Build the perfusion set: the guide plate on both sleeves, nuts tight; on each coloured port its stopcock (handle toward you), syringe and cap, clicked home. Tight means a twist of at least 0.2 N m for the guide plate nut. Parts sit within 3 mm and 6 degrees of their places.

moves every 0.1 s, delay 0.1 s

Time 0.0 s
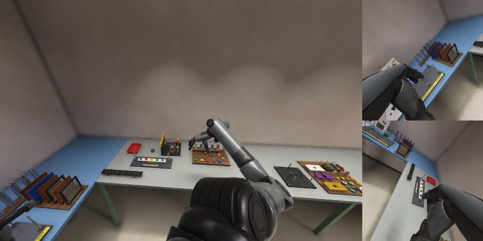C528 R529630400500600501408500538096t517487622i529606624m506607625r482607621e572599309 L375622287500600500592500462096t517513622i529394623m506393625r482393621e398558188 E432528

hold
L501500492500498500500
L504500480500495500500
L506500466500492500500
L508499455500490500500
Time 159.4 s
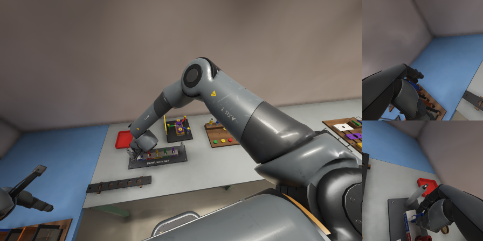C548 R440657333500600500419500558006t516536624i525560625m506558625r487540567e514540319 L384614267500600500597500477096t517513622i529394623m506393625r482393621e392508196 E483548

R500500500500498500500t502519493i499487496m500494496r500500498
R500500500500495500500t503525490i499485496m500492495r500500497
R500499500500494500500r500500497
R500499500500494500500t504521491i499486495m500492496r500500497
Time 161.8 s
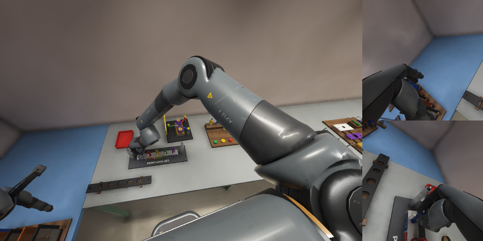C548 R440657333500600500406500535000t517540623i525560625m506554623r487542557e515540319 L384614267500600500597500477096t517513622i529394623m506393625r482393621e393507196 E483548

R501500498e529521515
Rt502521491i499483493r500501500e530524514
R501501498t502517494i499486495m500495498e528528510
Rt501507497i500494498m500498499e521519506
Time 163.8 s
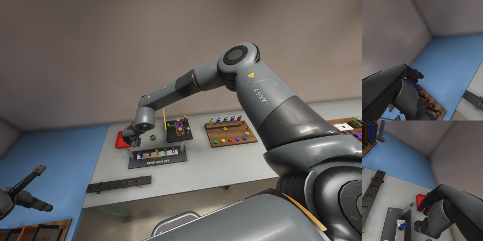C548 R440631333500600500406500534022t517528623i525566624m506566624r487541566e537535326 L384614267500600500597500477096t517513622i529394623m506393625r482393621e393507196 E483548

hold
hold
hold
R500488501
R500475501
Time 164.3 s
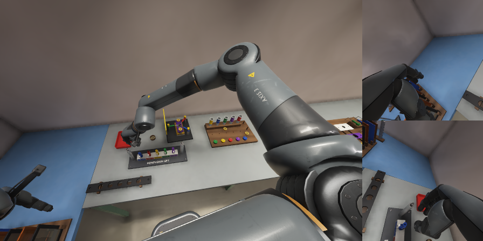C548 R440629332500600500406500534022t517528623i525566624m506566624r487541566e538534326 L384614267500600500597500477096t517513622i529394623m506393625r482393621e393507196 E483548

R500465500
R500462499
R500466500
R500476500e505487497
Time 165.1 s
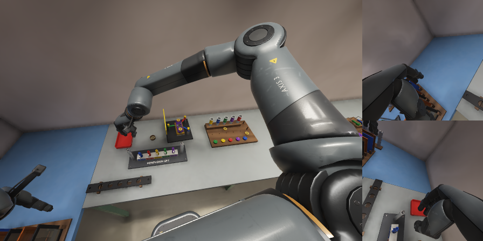C548 R440611333500600500406500534022t517528623i525566624m506566624r487541566e543526325 L384614267500600500597500477096t517513622i529394623m506393625r482393621e393507196 E483548

R500498500
R500488499
R500476500
R500466500
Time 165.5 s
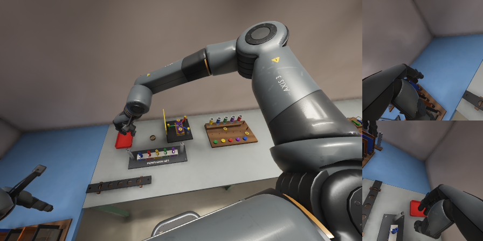C548 R440606332500600500406500534022t517528623i525566624m506566624r487541566e545524324 L384614267500600500597500477096t517513622i529394623m506393625r482393621e393507196 E483548

R500461500
R500466500
R500476500
R499488500
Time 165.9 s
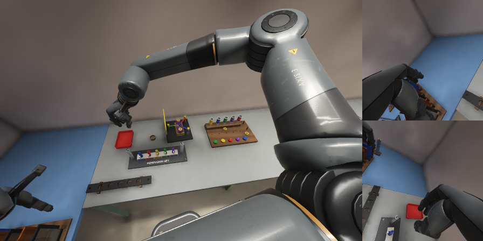C548 R440592333500600501406500534022t517528623i525566624m506566624r487541566e548519323 L384614267500600500597500477096t517513622i529394623m506393625r482393621e392507196 E483548

R500496501
R500500500
Re499497499
hold
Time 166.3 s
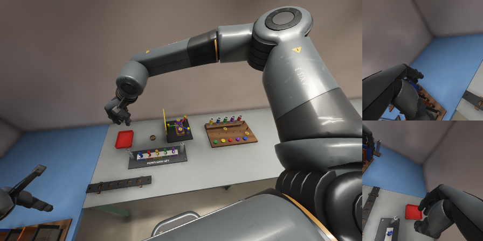C548 R440591333500600500406500534022t517528623i525566624m506566624r487541566e549519323 L384614267500600500597500477096t517513622i529394623m506393625r482393621e393507196 E483548

hold
hold
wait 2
R500501501
hold
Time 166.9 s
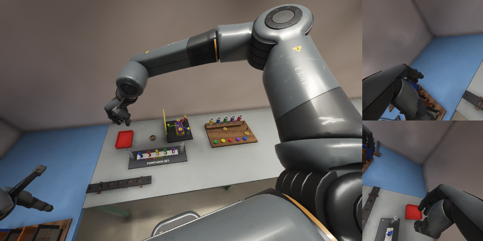C548 R440591333500600500406500534022t517528623i525566624m506566624r487541566e548519323 L384614267500600500597500477096t517513622i529394623m506393625r482393621e392507196 E483548

R500500500
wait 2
Re502508503
R500500499e506523508
R500500499499500500500e508533510
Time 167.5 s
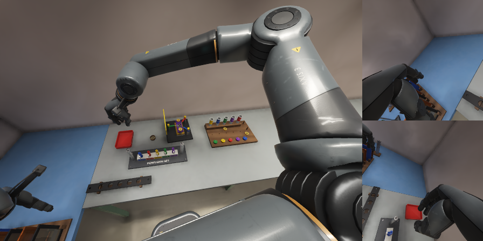C548 R440591333500600500406500534022t517528623i525566624m506566624r487541566e549523324 L384614267500600500597500477096t517513622i529394623m506393625r482393621e393507196 E483548

Re506535509
R500500500e505538508
Re503542507
Re502543504 Le499500500
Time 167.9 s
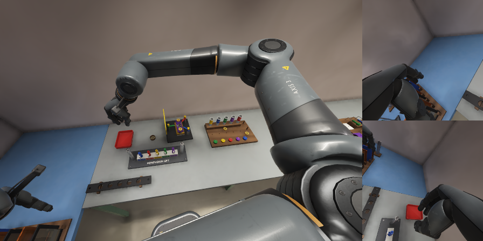C548 R440591332500600500406500534022t517528623i525566624m506566624r487541566e552539328 L384614267500600500597500477096t517513622i529394623m506393625r482393621e392507196 E483548

R499501499e500543501
R499501499501499500500e497544499
R499499499e494541497
Re492542494
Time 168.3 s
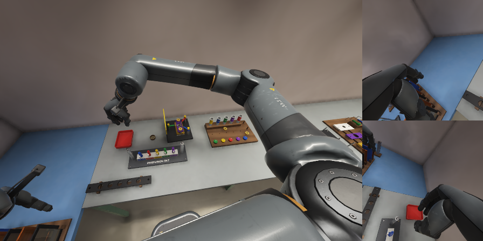C548 R440591333500600500406500534022t517528623i525566624m506566624r487541566e551558327 L384614267500600500597500477096t517513622i529394623m506393625r482393621e393507195 E483548

R500500498e490543491
R499499499e488542488
Re484541485
Re487529488
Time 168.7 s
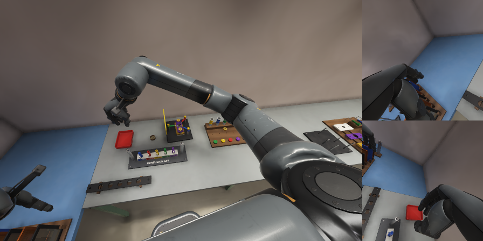C548 R440591333500600500406500534022t517528623i525566624m506566624r487541566e545576323 L384614267500600500597500477096t517513622i529394623m506393625r482393621e393507196 E483548

R500500499
hold
hold
hold
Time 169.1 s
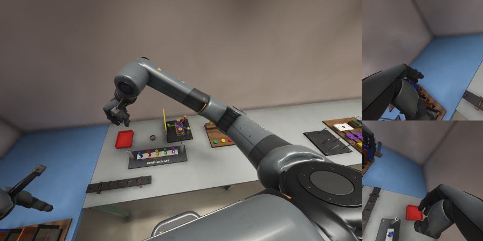C548 R440591333500600500406500534022t517528623i525566624m506566624r487541566e544579321 L384614267500600500597500477096t517513622i529394623m506393625r482393621e393507196 E483548

R506509501500501500500e510499501
R513519502500503500500t500508498i500496499m500496499r500500499e520502500
R520529502499505500500t500501500i500499500m500498500r500500501e526509496
R524536503499506500500t500506499i500497499m500497499r500499500e529515492
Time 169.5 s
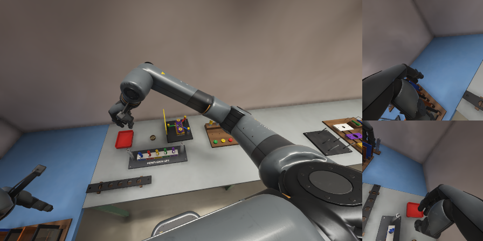C548 R444596333500600500407500537016t517531622i525564624m506564624r487541566e548579321 L384614267500600500597500477096t517513622i529394623m506393625r482393621e393507196 E483548

R527541504500506500500t501515495i499492498m500493497r500500498e532516489
R528543504500507500500t500501500i500499500m500499500r500500499e536508491
R529544503500507500500t501507498i500497499m500496499r500500498e535506490
R527544503500506500500t499490503i500505501m500505502r500500502e531508488
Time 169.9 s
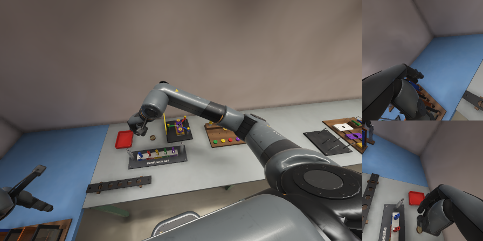C548 R457617335500600500412500547006t518538621i525561623m506560623r487540565e566585316 L384614267500600500597500477096t517513622i529394623m506393625r482393621e393507196 E483548

R521542503500505500500i500504502e524503491
R515540502500504500500i500504502m500504502e516501494
R508536501
R503534500e502504497
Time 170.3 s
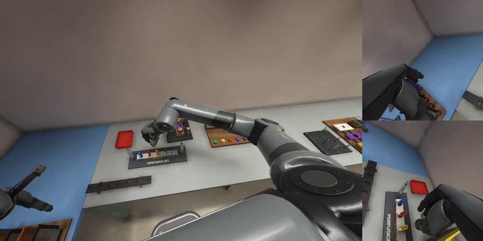C548 R464634337500600500415500552017t517530623i525565625m506564625r487540567e573587313 L384614267500600500597500477096t517513622i529394623m506393625r482393621e393507196 E483548

R500532500e499499501
R500530500e498501500
R501526500e497501500
R501520499e497497503
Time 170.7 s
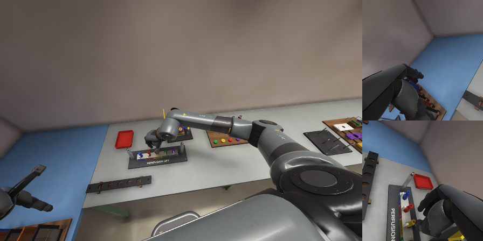C548 R464646336500600500415500552018t517530623i525565625m506564625r487540567e573587313 L384614267500600500597500477096t517513622i529394623m506393625r482393621e393507196 E483548

R500510500e498496503
R500503500
hold
hold
hold
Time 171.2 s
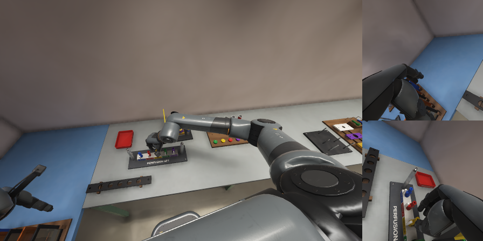C548 R464650337500600500415500552018t517530623i525565625m506564625r487540567e572587314 L384614267500600500597500477096t517513622i529394623m506393625r482393621e393507196 E483548

R498490498500502500500t500497501i500502500m500503500
R494479495500504500500t500491501i501508500m500508500
R486472488500507499500t500486500i501513500m500513500
R478471479500511499500t500483500i502516500m500516500
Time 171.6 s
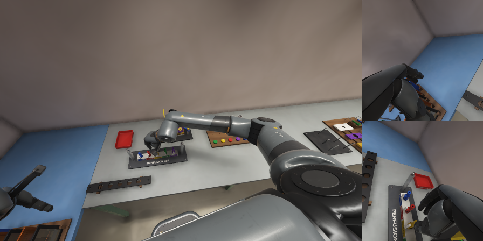C548 R461643334500600500418500557033t516522624i526572625m506572625r487540567e570586315 L384614267500600500597500477096t517513622i529394623m506393625r482393621e392507196 E483548

R469473470501517499500t500487500i501513500m500513500
R462479464501521499500e451513501
R458486460501523500500e439511498
R457493458501524500500e431495502
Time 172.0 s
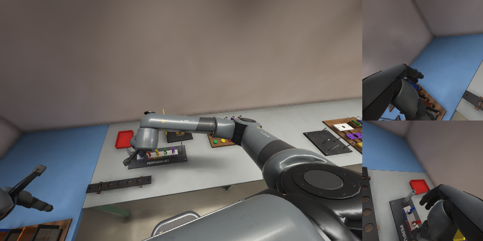C548 R448634321500600500434500575058t516510624i527585625m506584625r487540567e557588316 L384614267500600500597501477096t517513622i529394623m506393625r482393621e392507196 E483548

R457502459501524499500e425480502
R459511461501524499500e424476493
R462521464501522500500e430479483
R467528468501519500500e439485475
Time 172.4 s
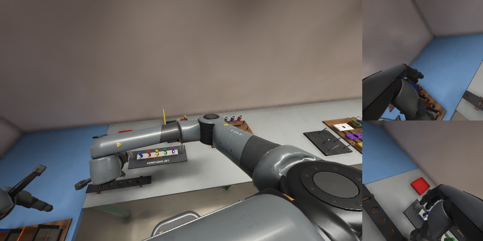C548 R430637304500600500465500594059t516509624i527585625m506585625r487540567e526583315 L384614267500600500597501477096t517513622i529394623m506393625r482393621e393507196 E483548

R476532475500514500500e454491474
R484531484500509501500e469499476
R491526492500505501500
R497519496
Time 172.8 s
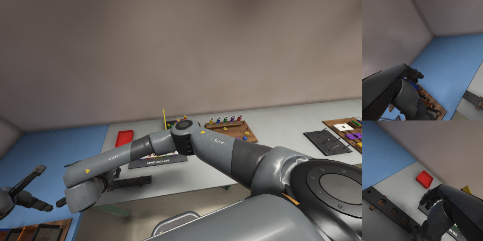C548 R420652294501600500484500599059t516509624i527585625m506585625r487540567e504580303 L384614267500600500597500477096t517513622i529394623m506393625r482393621e393507196 E483548

R499510499
R500503500
hold
hold
R499509503500501500500
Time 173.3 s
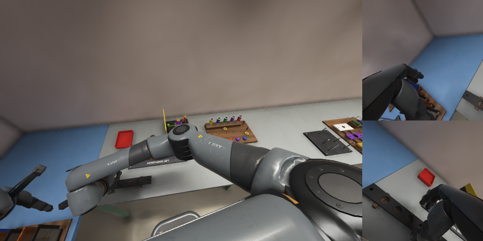C548 R419654294500600500484500599059t516509624i527585625m506585625r487540567e503581302 L384614267500600500597500477096t517513622i529394623m506393625r482393621e393507196 E483548

R497517506500502500500
R496518507
R496515506500501500500
R498509503
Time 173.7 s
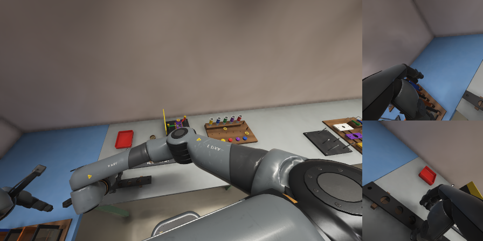C548 R418661296501600500486500599059t516509624i527585625m506585625r487540567e502583298 L384614267500600500597500477096t517513622i529394623m506393625r482393621e393507196 E483548

hold
hold
hold
hold
L490495498500498500500
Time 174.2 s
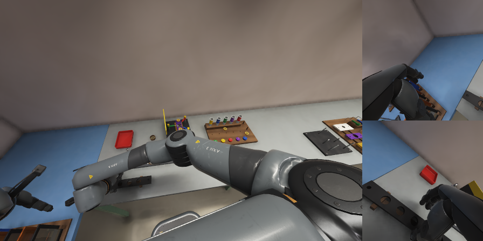C548 R418662297500600500486500599059t516509624i527585625m506585625r487540567e502583298 L384614267500600500597500477096t517513622i529394623m506393625r482393621e393507196 E483548

L478489495500496500500
L466483493500494500500
L459480491500493500500
L454477490500492500500e516491491
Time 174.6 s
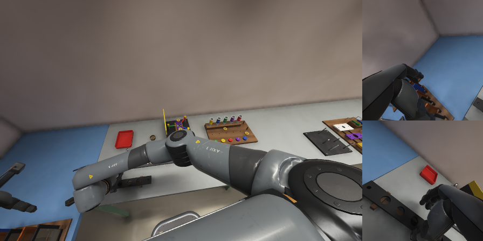C548 R418662297500600500486500599059t516509624i527585625m506585625r487540567e502583298 L373609265500600500599500483096t517513622i529394623m506393625r482393621e398503194 E483548

L451476490500491500500e509500487
L450476490500491500500e504504489
L451477490500492500500e501503494
L455478491500492500500
